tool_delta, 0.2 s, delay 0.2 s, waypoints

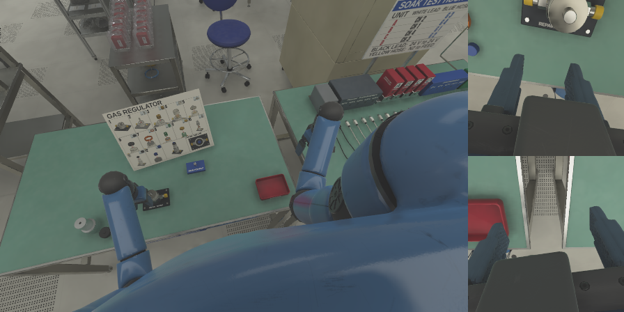R 318 741 452, 0 100 0, 92 0 39, 94. L -364 793 224, 0 100 0, 98 1 22, 49. Base. Camera 916, 0 87 49, 100 0 0

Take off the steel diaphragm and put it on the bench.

R500496498500500500500 L500496501500500500500 B500501500
